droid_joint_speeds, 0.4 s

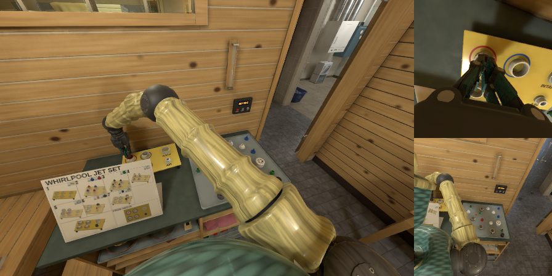R joints 108 -18 28 51 -25 -59 44, 889 213 110, 0 0 -100, -10 -100 0, 6. Torso joints 715. Base. Head -22 40. Camera 129 -31 753, 71 -28 -64, -37 -93 0

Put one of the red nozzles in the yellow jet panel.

[-0.04, -0.02, -0.03, -0.01, -0.01, 0.04, 0.01, 1.00, 0.000, 0.000, 0.000, 0.000, 0.00, 0.00]
